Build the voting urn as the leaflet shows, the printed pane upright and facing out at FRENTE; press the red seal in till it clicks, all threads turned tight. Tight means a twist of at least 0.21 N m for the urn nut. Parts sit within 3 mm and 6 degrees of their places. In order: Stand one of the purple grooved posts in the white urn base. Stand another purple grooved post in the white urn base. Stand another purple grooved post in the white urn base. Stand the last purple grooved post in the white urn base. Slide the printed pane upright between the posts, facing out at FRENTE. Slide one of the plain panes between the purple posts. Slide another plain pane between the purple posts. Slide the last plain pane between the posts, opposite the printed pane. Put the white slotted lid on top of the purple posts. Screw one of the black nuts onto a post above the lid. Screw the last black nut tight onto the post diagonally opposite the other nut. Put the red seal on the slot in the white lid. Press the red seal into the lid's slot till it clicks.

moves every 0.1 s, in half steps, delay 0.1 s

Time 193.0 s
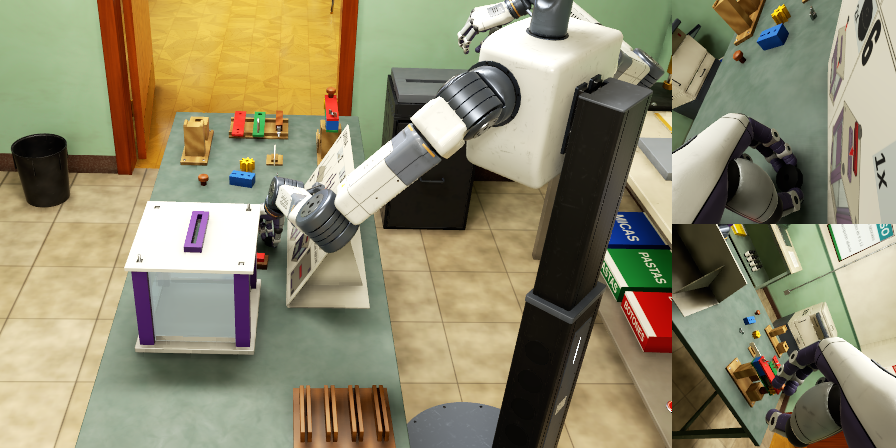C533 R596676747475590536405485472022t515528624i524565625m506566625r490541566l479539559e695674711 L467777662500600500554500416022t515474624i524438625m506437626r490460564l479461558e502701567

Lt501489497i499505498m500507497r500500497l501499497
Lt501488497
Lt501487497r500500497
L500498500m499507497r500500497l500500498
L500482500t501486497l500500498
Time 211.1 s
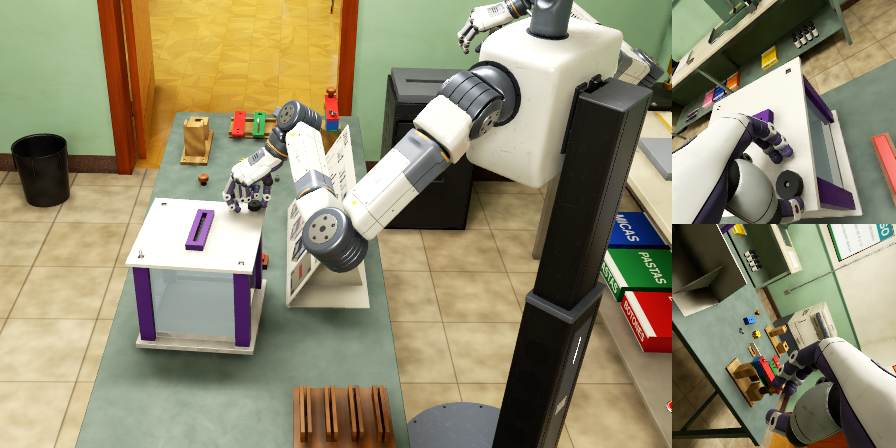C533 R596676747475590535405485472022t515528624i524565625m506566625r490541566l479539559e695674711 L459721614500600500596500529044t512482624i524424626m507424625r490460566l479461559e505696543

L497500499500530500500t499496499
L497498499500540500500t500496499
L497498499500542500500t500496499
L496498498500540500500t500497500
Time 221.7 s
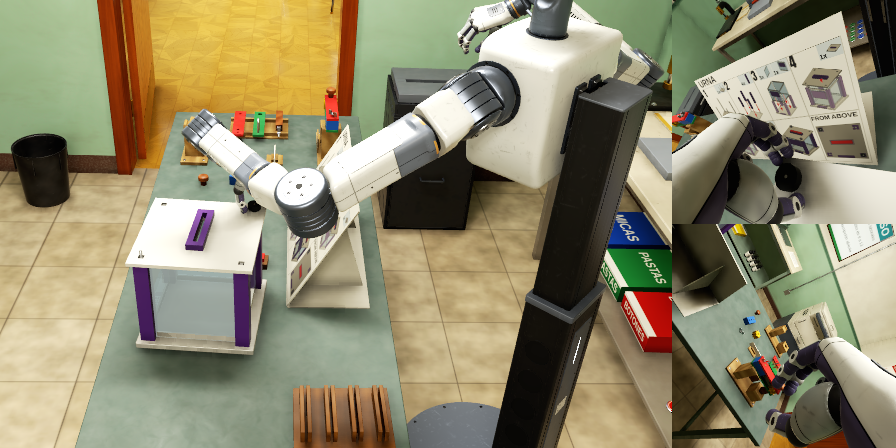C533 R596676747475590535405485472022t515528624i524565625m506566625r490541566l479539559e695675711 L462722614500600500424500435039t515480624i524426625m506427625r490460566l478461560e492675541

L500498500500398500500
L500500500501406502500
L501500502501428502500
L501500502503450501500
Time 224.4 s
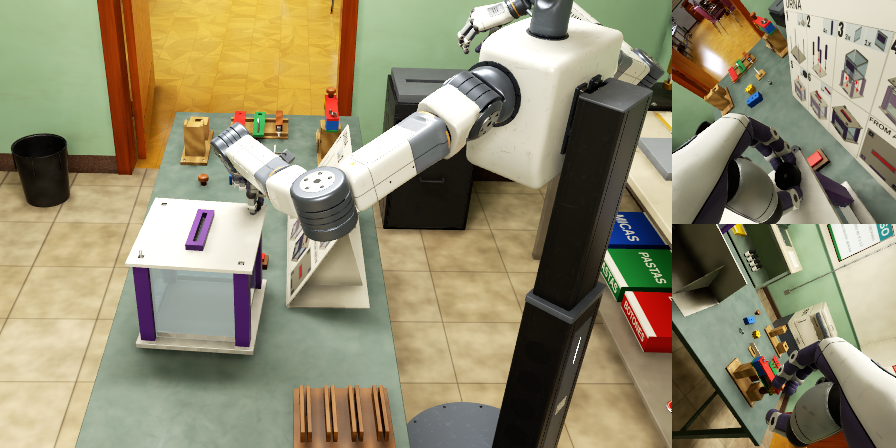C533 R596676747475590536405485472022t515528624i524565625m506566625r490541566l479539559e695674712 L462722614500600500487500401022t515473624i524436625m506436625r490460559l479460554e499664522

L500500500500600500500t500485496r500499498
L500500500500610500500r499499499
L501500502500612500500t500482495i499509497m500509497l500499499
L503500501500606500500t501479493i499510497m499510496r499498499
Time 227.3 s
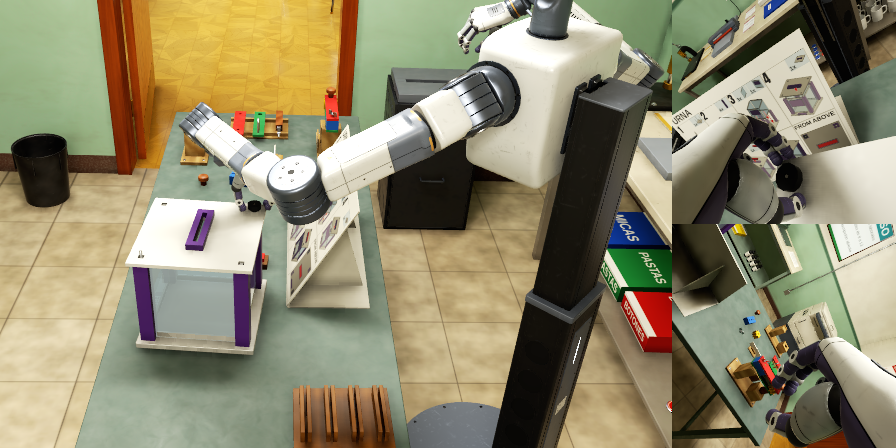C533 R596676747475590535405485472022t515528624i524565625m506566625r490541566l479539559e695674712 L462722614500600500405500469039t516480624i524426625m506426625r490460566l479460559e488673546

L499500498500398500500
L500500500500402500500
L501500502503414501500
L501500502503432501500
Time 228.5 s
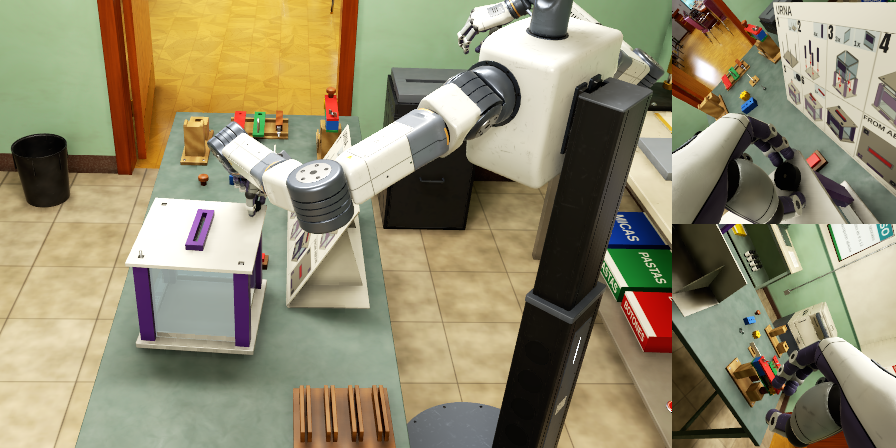C533 R596676747475590536405485472022t515528624i524565625m506566625r490541566l479539559e695674711 L462722614500600500480500402034t516478624i524429625m506429625r490460566l478461560e497661523

Lt499496500i500505500m500505500
hold
Lt500496500i500503500m500503500
Lt501492498i499504499m500504499l500500499
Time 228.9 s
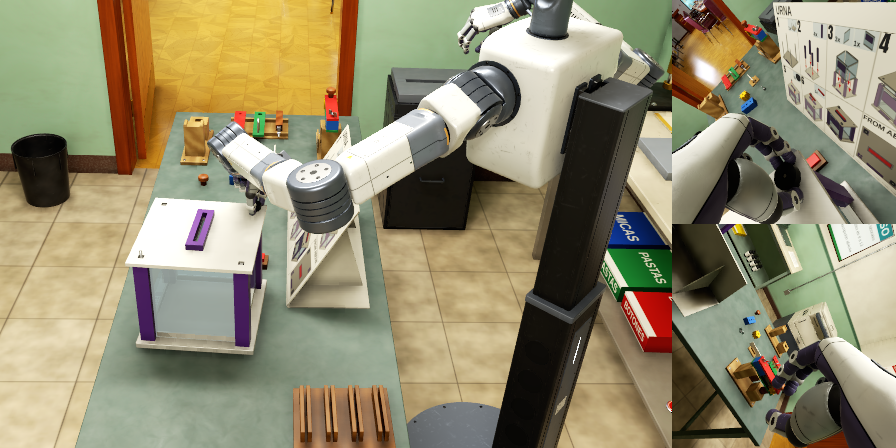C533 R596676747475590536405485472022t515528624i524565625m506566625r490541566l479539559e695674711 L462722614500600500480500402025t515474624i524435625m506434625r490460566l478461560e497661523

Lt502476492i498512496m500511495r500500497l501500498
Lt504464484i498518493m499518491l501500497
Lt503468487i498515495m499516493r500500497
Lt502470488r500500497l501499497
Lt502473490i498513496m500514494r500500497
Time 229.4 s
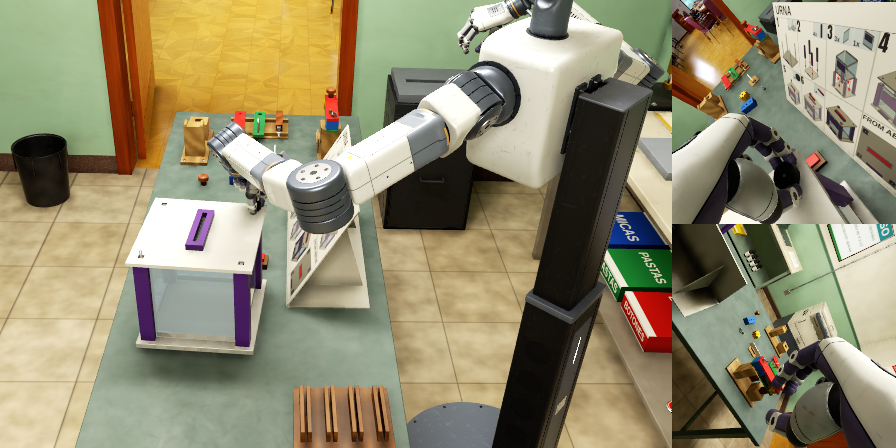C533 R596676747475590536405485472022t515528624i524565625m506566625r490541566l479539559e695674711 L462722613500600500480500402019t516471624i524437625m505435625r490460563l479461557e497661523

Lt501478493i499511497m500511496r500500497l501499498
Lt501483495i499508498m500509497r500500497l500500498
L498498501500508500500t500488496i499505498m500507498l500500498
L498498501500520500500t499491498i499503499m500505499r500499497l500500498
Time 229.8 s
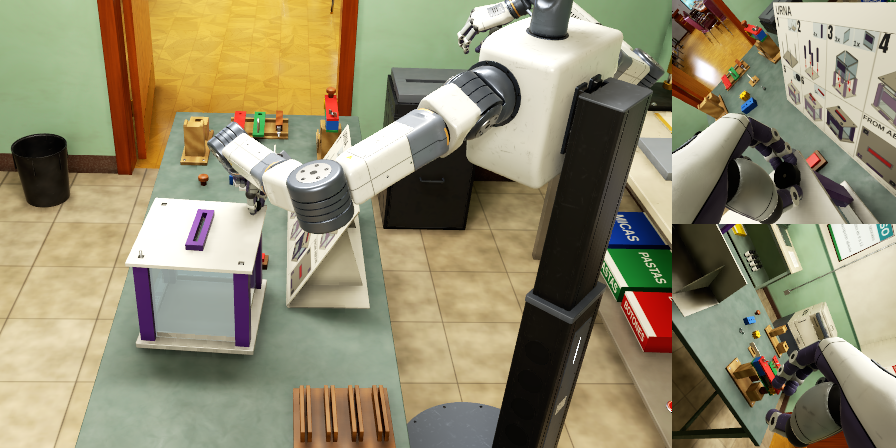C533 R596676747475590536405485472022t515528624i524565625m506566625r490541566l479539559e695674711 L462722614500600500480500402020t516471624i524437625m506435625r490460560l479460554e497661523

L498500501500540500500t499494499i499502499m500504499l500499498
L500500500500558500500t498494499
L500500500500568500500t497493498r499499499
L500500500500570500500t495493498i500504499l500499499
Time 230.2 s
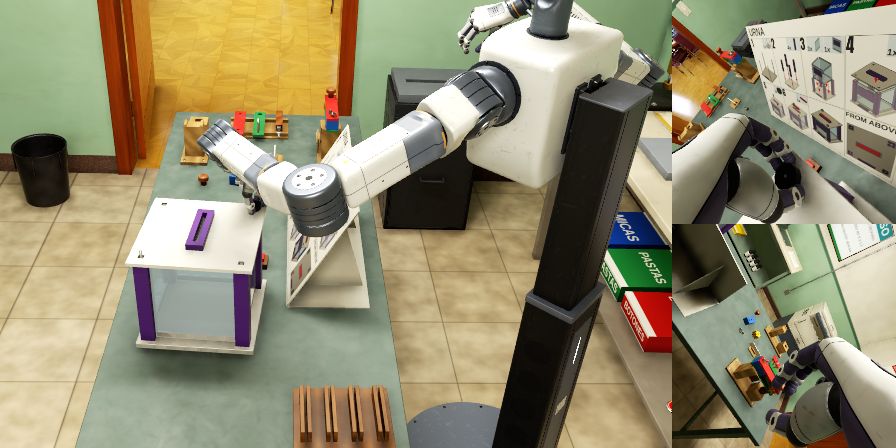C533 R596676747475590536405485472022t515528624i524565625m506566625r490541566l479539559e695674711 L462722614500600500458500409022t518473624i523436625m506436625r490459557l479459552e495665528

L498500501500562500500t494491497r500499499
L498500501500548500500t493488497i500506499m501505498r500499499
L499500503500530500500t493486496i499507498m501506497
L501500502t494484495i499508498m500507497r500499499
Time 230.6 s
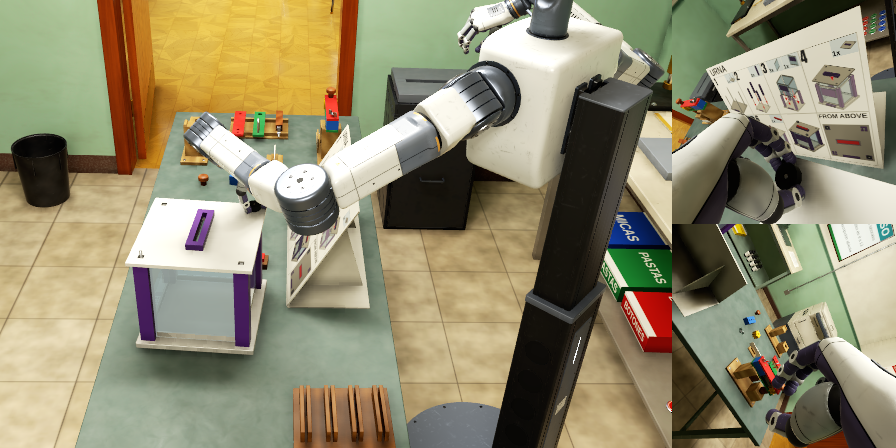C533 R596676747475590536405485472022t515528624i524565625m506566625r490541566l479539559e695674711 L462722614500600501424500435022t516472624i524435625m506436625r490458556l478458551e492671537

Lt497485496
Lt497487496i499507498m500505498
hold
L502500499500502500500t497483495i498508498m501507498
Lt499472490i497513496m500512495r500500501l500500501
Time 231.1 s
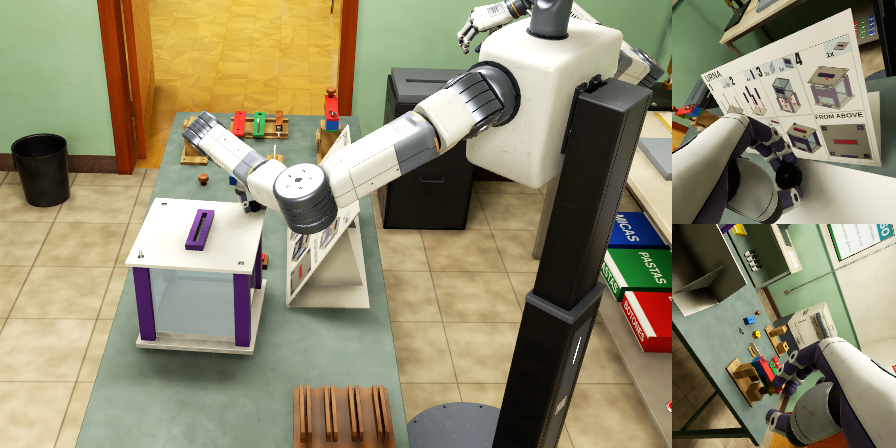C533 R596676747475590536405485472022t515528624i524565625m506566625r490541566l479539559e695674711 L462722614500600500422500437021t516472624i524436625m505436625r490457556l478458551e491672539

L502500499500506500500t500465485i497517494m500516493
L502500499500518500500
L503500501500534500500t500468486m500515493r499499499l500500499e486500529
L503500501498556501500t499470488i497515495m500514494
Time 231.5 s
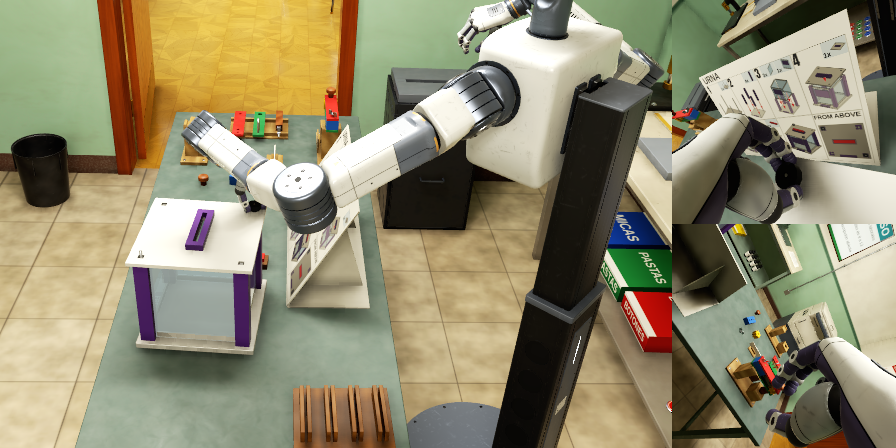C533 R596676747475590536405485472022t515528624i524565625m506566625r490541566l479539559e695674711 L462722614500600501421500439020t516471624i524437625m506437625r490457557l478458552e491672540

L503500501498566501500t498474490i497513495m500512495
L503500501499562498500t497476492i497512496m500510496
L502500499499546498500t495479492i498511496m500508496
L502500499500526500500t493480494i499510497m501507497
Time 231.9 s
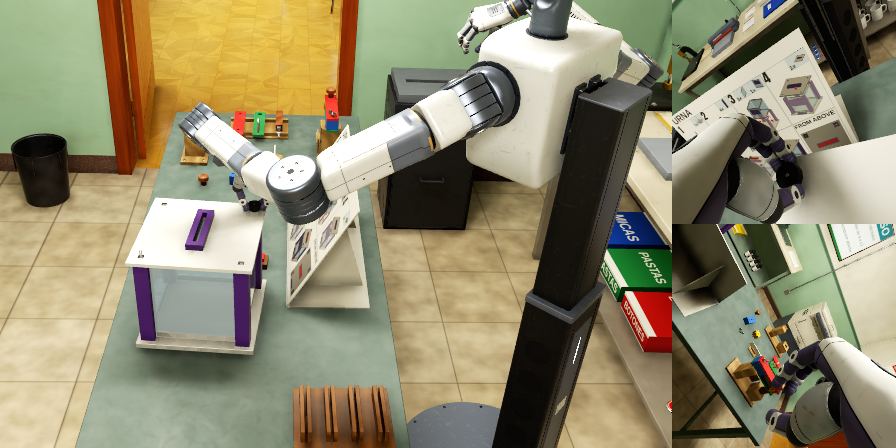C533 R596676747475590536405485472022t515528624i524565625m506566625r490541566l479539559e695674712 L462722614500600500404500473020t519472624i524436625m505437625r489457556l478458551e487673549

L502500499500512500500t492481494
Lt492480493m501509496
Lt493479492
Lt494480493
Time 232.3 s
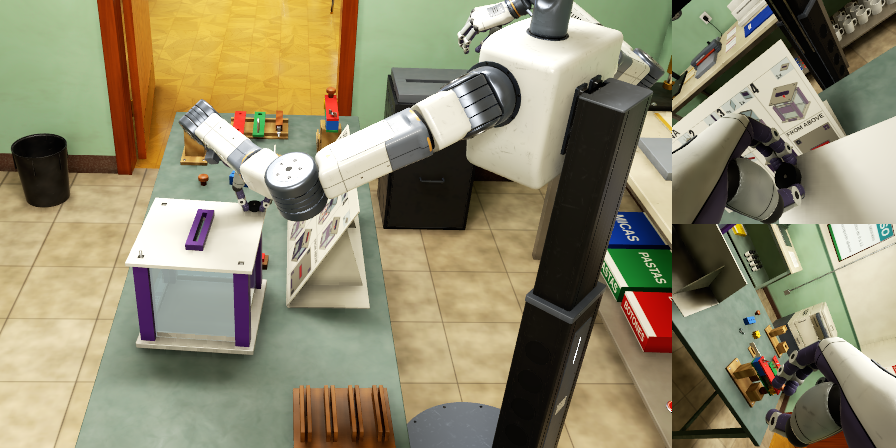C533 R596676747475590536405485472022t515528624i524565625m506566625r490541566l479539559e695674712 L462722613500600500401500484020t518472624i524438625m506436625r489457556l478458551e487673551

Lt496490498i499504499m500504499
Lt500501500i500499500m499500500
Lt500503500i500498500m500498500
Lt499504500i500496500m500496500
Lt498508500i500490500m500490500r500502502l501501502
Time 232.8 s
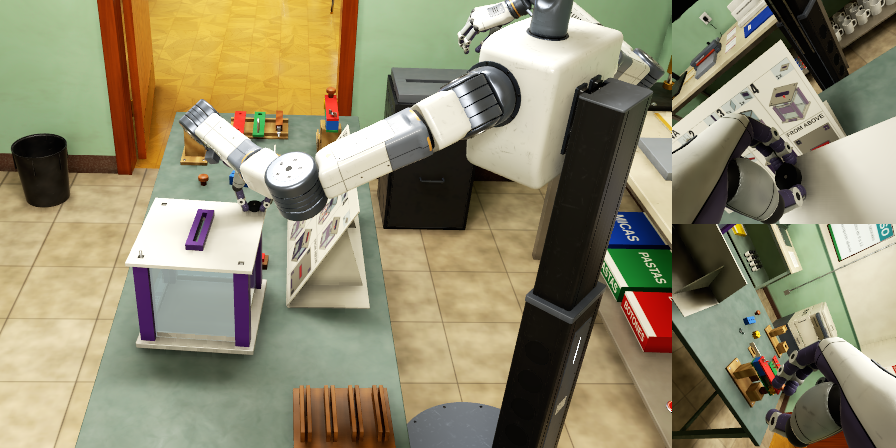C533 R596676747475590536405485472022t515528624i524565625m506566625r490541566l479539559e695675712 L462722614500600500401500485023t519474624i524436625m506435625r489457556l478458551e487673552

Lt497508500m500492500r500501503l500501503
Lt497504500r500502507l501503504
Lr500500505l501501505
Lr500501503
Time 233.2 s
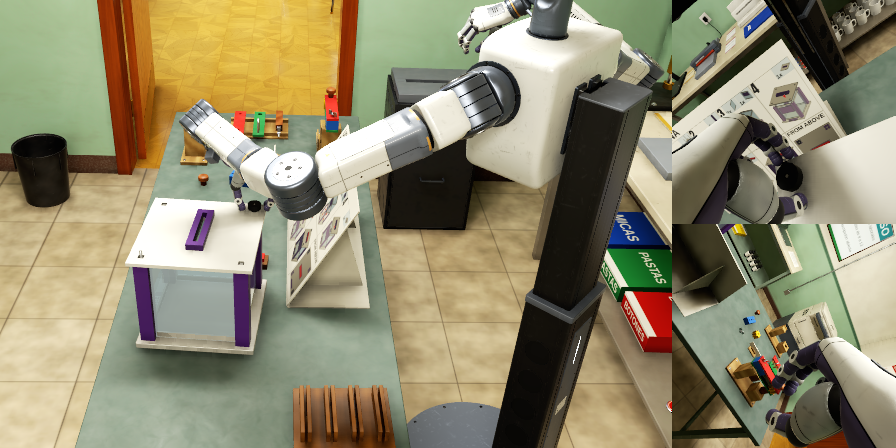C533 R596676747475590536405485472022t515528624i524565625m506566625r490541566l479539559e695675712 L462722614500600500401500485040t516482624i524427625m506426625r490458559l478460554e487673552

Lr500500502l501500502
L500500500500490500500r500500502l500500502
L500500500500476500500r500500502
L501500497500454500500r500500502l500500502
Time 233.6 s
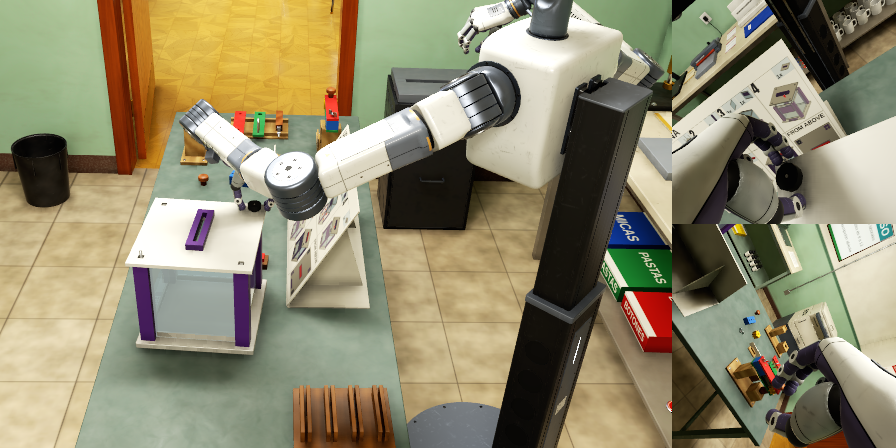C533 R596676747475590536405485472022t515528624i524565625m506566625r490541566l479539559e695675712 L462722614500600500401500483039t515481624i524427625m506426625r490459563l479461557e487673551

L501500497500434500500
L501500497500414500500r500501501
L500500500500404500500
L500500500500402500500r500501501e530460412
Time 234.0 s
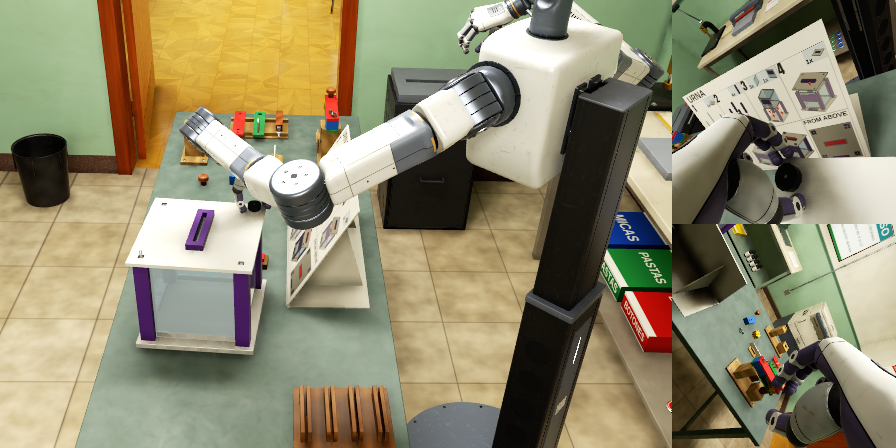C533 R596676747475590535405485472022t515528624i524565625m506566625r490541566l479539559e695675712 L462722614500600500416500446039t515481624i524427625m506426625r490459565l478461559e490672542

L500500500500410500500t500499500
L500500500501426502500
L501500502501446502500
L501498502501466502500
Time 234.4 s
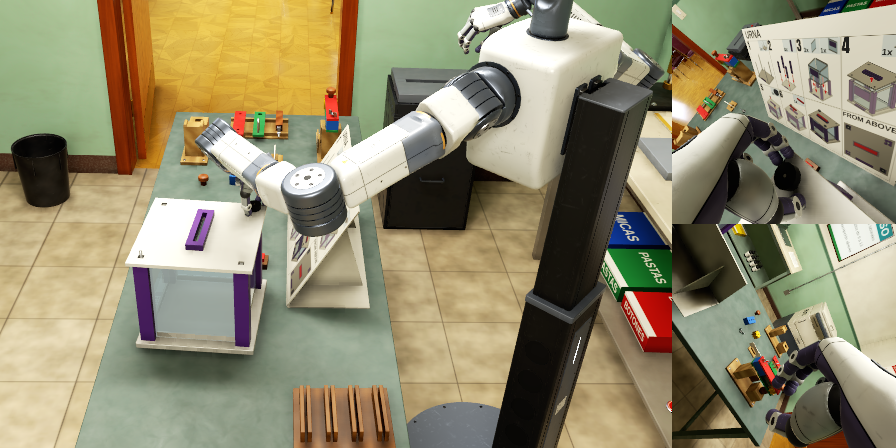C533 R596676747475590536405485472022t515528624i524565625m506566625r490541566l479539559e695675712 L462722614500600500460500408039t515480624i524427625m506426625r490460566l478461559e495665527

hold
hold
hold
L499502498t500493500i500506500m500507500
Lt500495499i499502500m500502500
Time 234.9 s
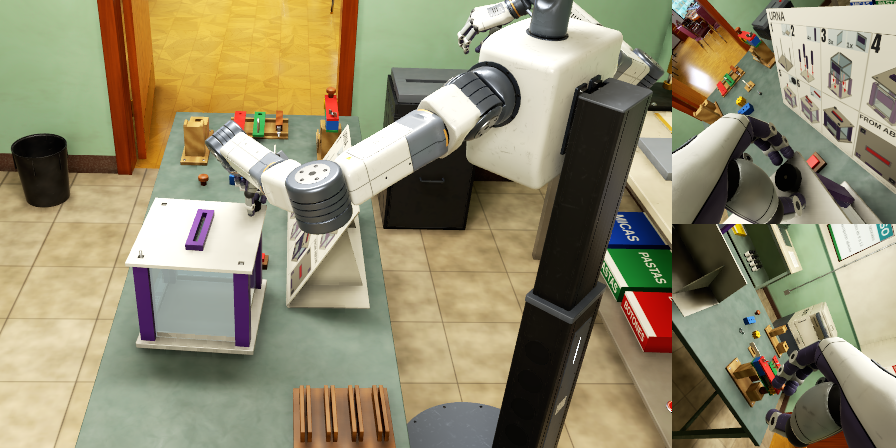C533 R596676747475590536405485472022t515528624i524565625m506566625r490541566l479539559e695675712 L462722614500600500475500403039t515480624i524427625m506426625r490460566l478461559e497662524

Lt501480495i499509498m500509497r500500498l501500498
Lt500496500i500504500m500505500r501500500l501500500
Lt500504501i500503501m500503501
Lt500496499i500500501m500501500l500500501
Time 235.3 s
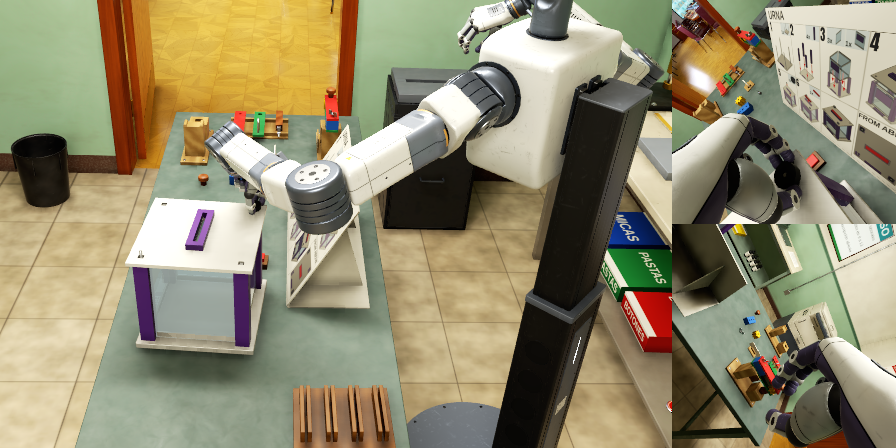C533 R596676747475590536405485472022t515528624i524565625m506566625r490541566l479539559e695675712 L462722613500600500475500403024t515472623i523433624m506432624r490460565l479461558e497662524

Lt502476492i499509497m499509496r499499498l500500498
Lt504462483i498516493m499516492r499500497
Lt504469487i498513495m499513494l501500497
Lt504467485i498514495m500515493r500500497l501499497
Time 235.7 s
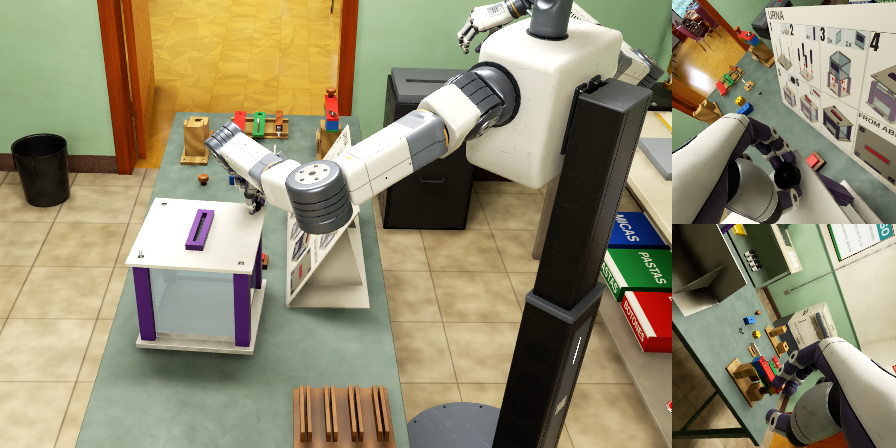C533 R596676747475590536405485472022t515528624i524565625m506566625r490541566l479539559e695675712 L462722613500600500474500403021t515471623i524435624m506434624r490459564l479461558e497662524

Lt505464483i497516494m500518492r500500497
Lt505462481i497518494l500500498
Lr500500497l500500498
Ll500500498
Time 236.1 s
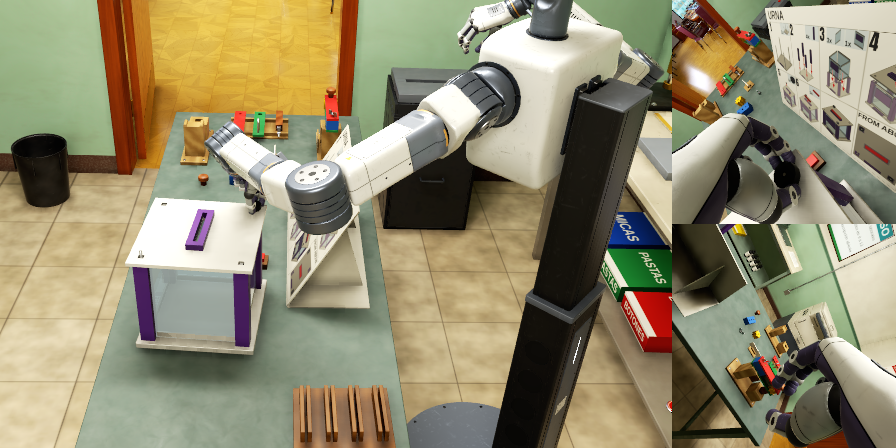C533 R596676747475590536405485472022t515528624i524565625m506566625r490541566l479539559e695675712 L462722613500600500474500403020t515470623i524435624m506434624r490460561l479460555e497662524

L501498504500502500500r500499497l500499498
L501498504500516500500
L501498504500536500500
L501498504502562499500t505463481i498517493r500499498l500499499
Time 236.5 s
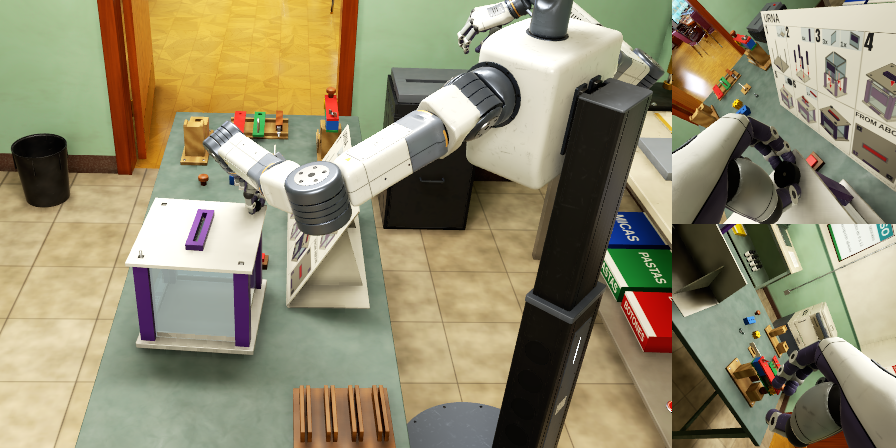C533 R596676747475590536405485472022t515528624i524565625m506566625r490541566l479539559e695675712 L462722613500600500471500404020t515470623i523435624m505434624r490459558l478460552e497662525

L502498503502582499500
L504498502500594500500t501464482r500499499l500499499
L504498502500590500500
L504498502499572498500t496464482m500515493r499498499
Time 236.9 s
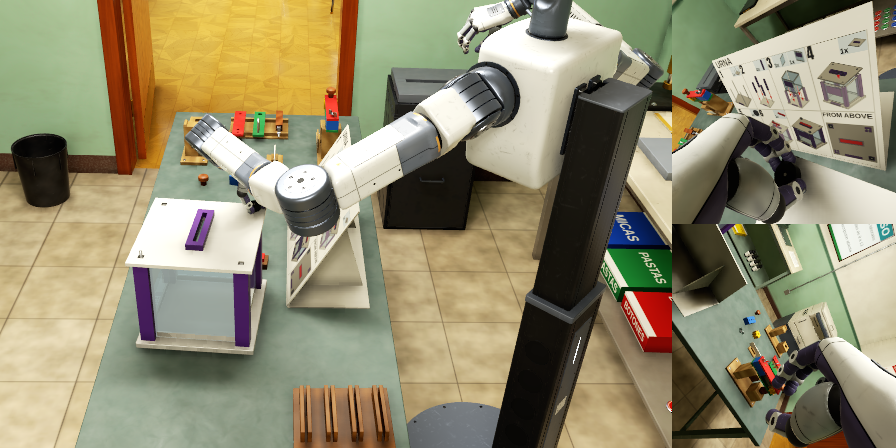C533 R595676747475590536405485472022t515528624i524565625m506566625r490541566l479539559e695675712 L462722613500600500431500428017t522468623i524436624m505436623r490458556l478458551e492670535

L503498501499552498500t492465483
L503496498500528500500t489466483m501511495
Lt487468484i498516494
Lt486470485m501510495
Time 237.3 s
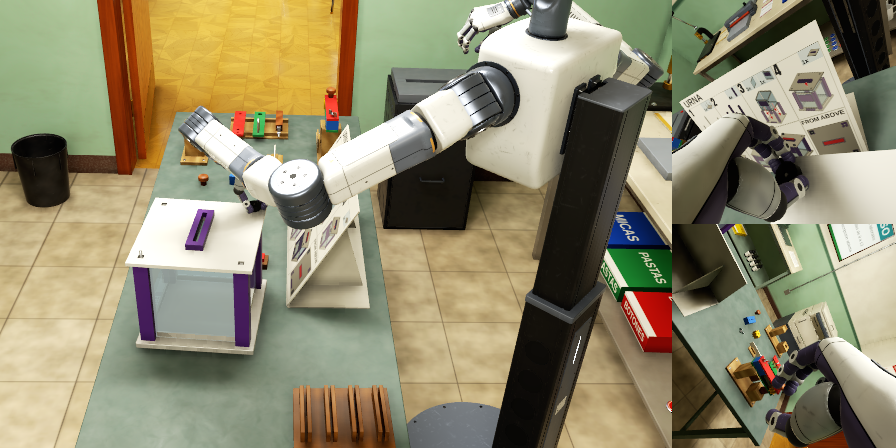C533 R595676747475590536405485472022t515528624i524565625m506566625r490541566l479539559e695675712 L462722614500600500410500457015t527467622i523436624m505438623r489457556l478458551e489673545

Lt485471486i498514495m500510496
L503498501t487473488i498513496m500509496
L503498501t494487496i499506498m501505498
Lt501500500i501500500m501500500
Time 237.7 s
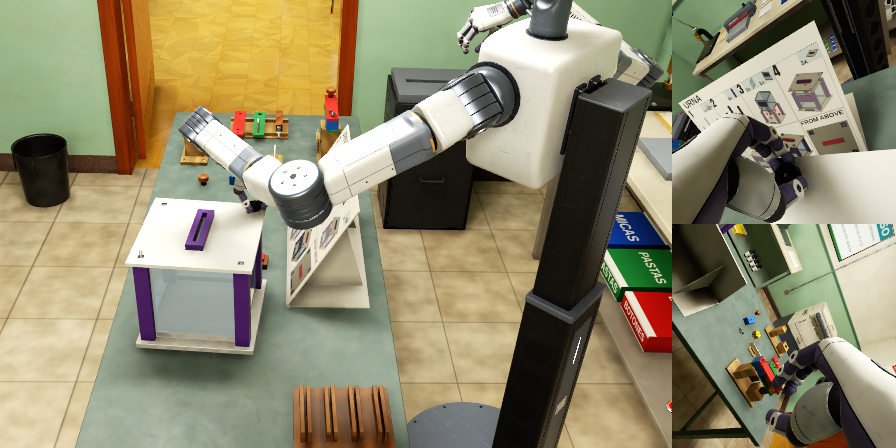C533 R596676747475590536405485472022t515528624i524565625m506566625r490541566l479539559e695675712 L462722614500600500410500457016t525467623i523435624m505437623r489457556l478458551e489673545

L503498501t501502500i501498500m501498500
Lt500504500i501496500m500496500
Lt496510500i500490500m500491500r500502502l500501502
Lt491511501i500493501m500490501r500501504l501502503
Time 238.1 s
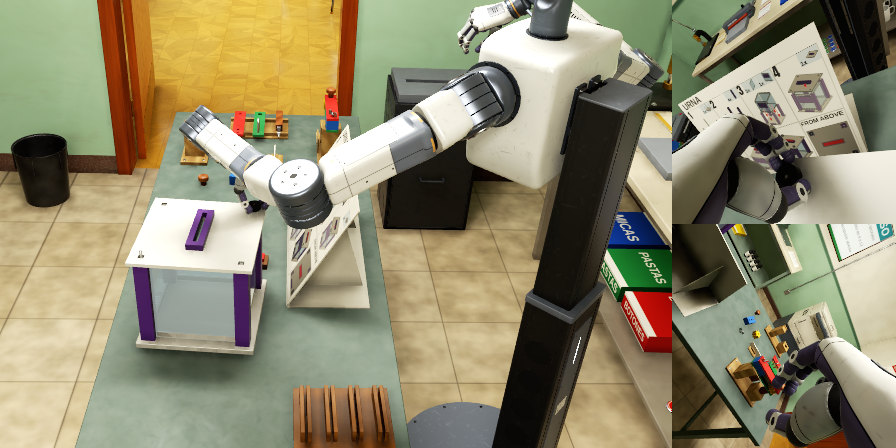C533 R596676747475590536405485472022t515528624i524565625m506566625r490541566l479539559e695675712 L462722614500600500409500458023t527472623i524432624m506434623r489457556l478458551e489673545

Lt490508501i500496501m501494501r500502507l501502506
Lt493503501l501501503
Lt496500501m500500501r500500504
Lr500500502l500500502
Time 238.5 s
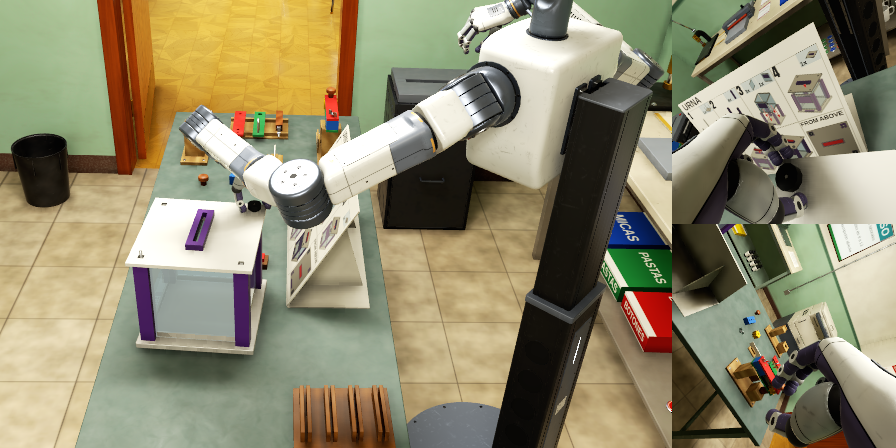C533 R596676747475590536405485472022t515528624i524565625m506566625r490541566l479539559e695675712 L462722614500600500409500458039t517481624i524427625m506427625r490459562l479460556e489673545

L500500500500492500500r500500502
L500500500500476500500r500500502
L500500500500454500500l500500502e513484458
L500500500500432500500r500501501
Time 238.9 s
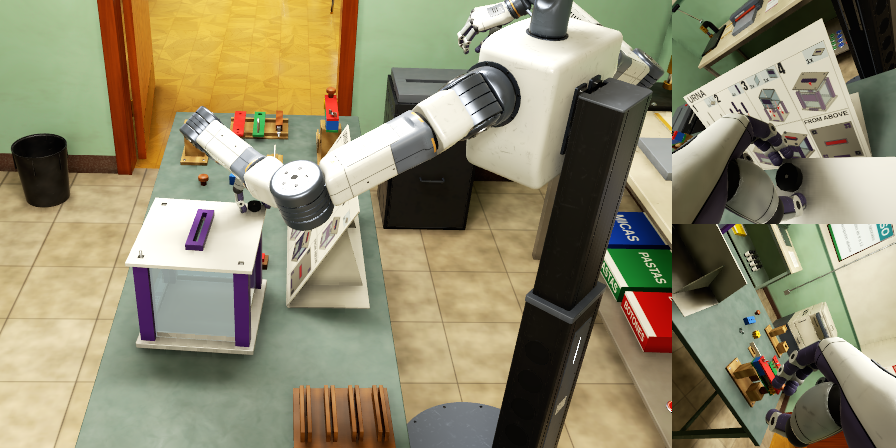C533 R596676747475590535405485472022t515528624i524565625m506566625r490541566l479539559e695675712 L462722614500600500414500449039t516480625i524427625m506426625r490459565l478460558e489673544

L501500497500416500500l501500501
L501500497500404500500r500501501
L502500499500404500500
L500500500500408500500
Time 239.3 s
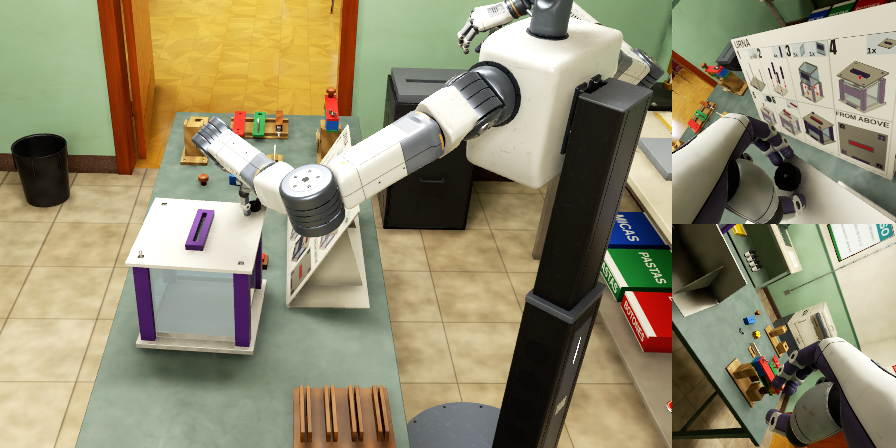C533 R596676747475590536405485472022t515528624i524565625m506566625r490541566l479539559e695675711 L462722614500600499454499411039t515480625i524427625m506426625r490460566l479460559e494668531

L501500502503426501500
L499500503503444501500
L501500502500468500500
L500500500500484500500
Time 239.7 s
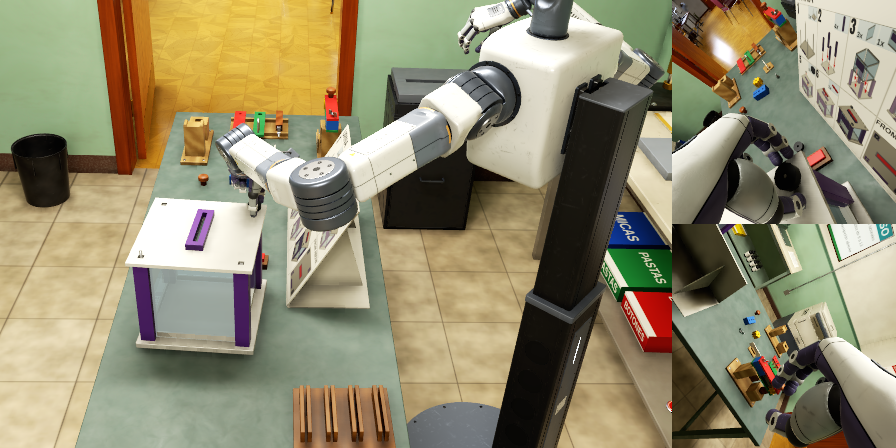C533 R596676747475590536405485472022t515528624i524565625m506566625r490541566l479539559e695674711 L462722614500600500498500400039t515480625i524427625m506426625r490460566l479460559e498658521

L500500500500496500500
hold
L500500500
hold
hold
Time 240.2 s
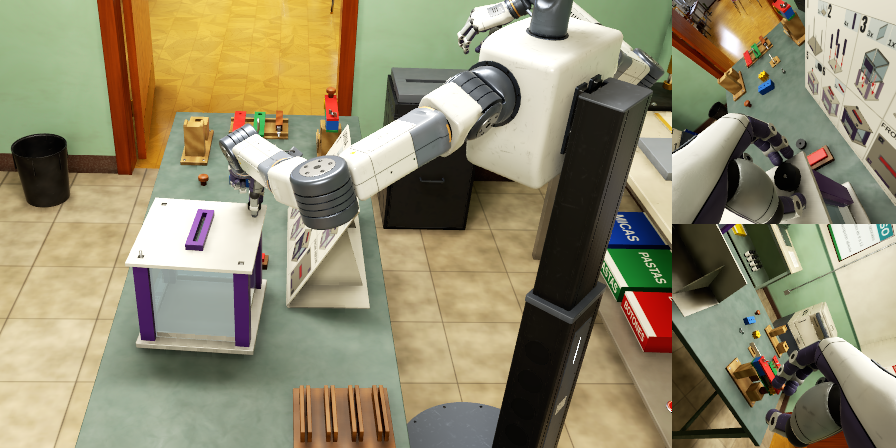C533 R596676747475590536405485472022t515528624i524565625m506566625r490541566l479539559e695674711 L462722614500600500502500400039t515480625i524427625m506426625r490460566l479460559e499657520

Lt500492500i500506500m500507500
Lt500494499i500502500m500502499
Lt501479494i499509498m500510497r500499498l500500498
Lt499495500i500504500m500505500r501500500l500501500
Lt499503501m500503501
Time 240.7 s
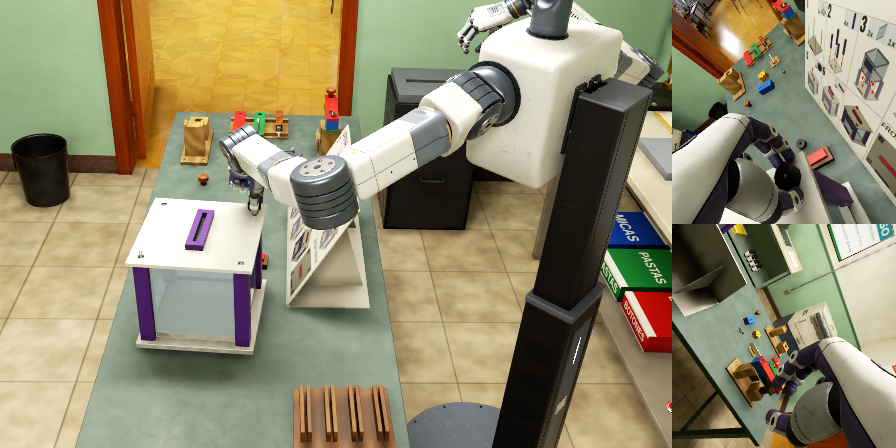C533 R596676747475590536405485472022t515528624i524565625m506566625r490541566l479539559e695674711 L462722614500600500502500400027t516473624i524431625m506431624r490460566l479460559e499657520

Lt500499500i500499501m500500501r500500501
Lt502479493i499507498m500508497r499500498l500499499
Lt504464485i498515495m500515493r499500497l501500497
Lt504462482i498517494m499517492r500500497l501499497
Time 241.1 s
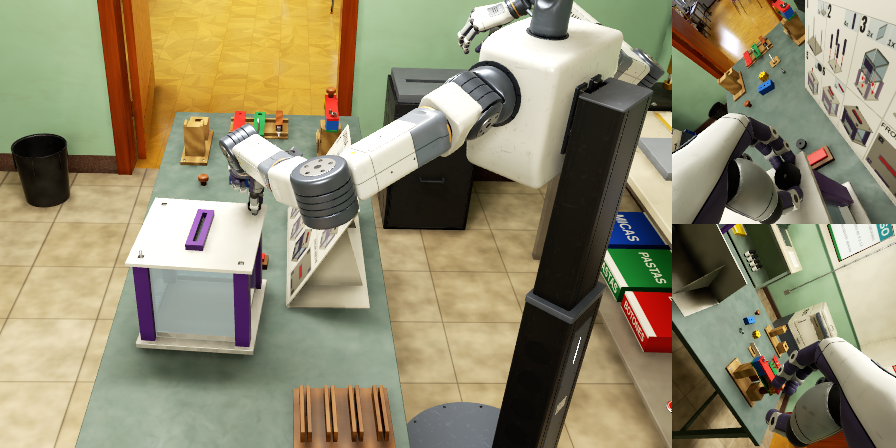C533 R596676747475590536405485472022t515528624i524565625m506566625r490541566l479539559e695674711 L462722614500600500502500400023t516472624i523435625m506434625r490460566l479461559e499657520

Lt504460479i498518493m499519490r500500497
Lt504462480r500500497l501499498
Lt504459479i497521492m500522490l500500498
Lr500500497l500500498
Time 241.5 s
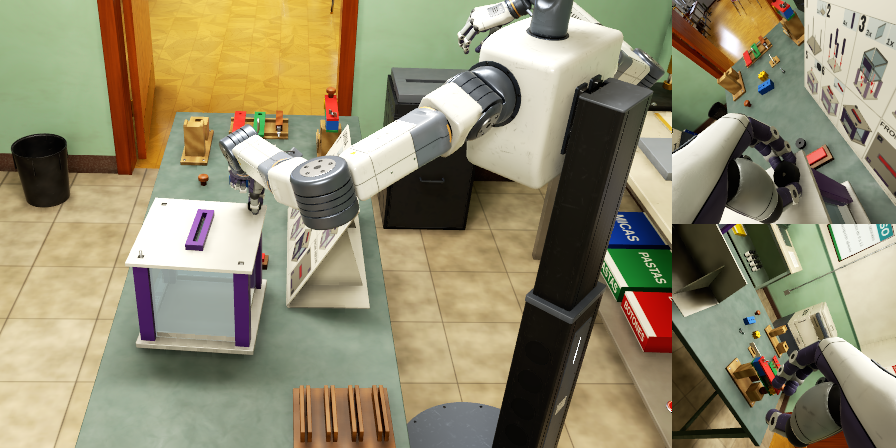C533 R596676747475590536405485472022t515528624i524565625m506566625r490541566l479539559e695674711 L462722613500600500502500400019t516469623i524436624m505434624r490460562l479460556e499657520

Lt504460480i497519493l500500498
L499500503500504500500t503463482i497517494m499519492r500499497l500499498
L499500503500516500500t502466485i497515495m499517493l500499498
L499500503500532500500t501469487i497513495m499515493r500499498
